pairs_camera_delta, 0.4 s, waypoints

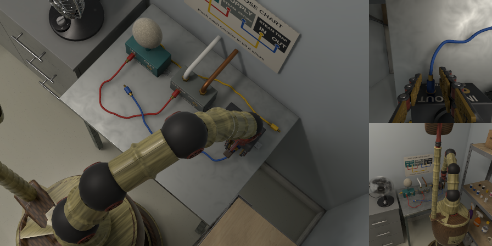R 184 89 1859, -5 29 95, -78 -61 15, 39. Camera 2681, 5 -29 -96

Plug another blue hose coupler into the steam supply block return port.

position x=-28 y=+17 z=-33 rotation rx=+0.0 ry=-0.2 rz=-0.4
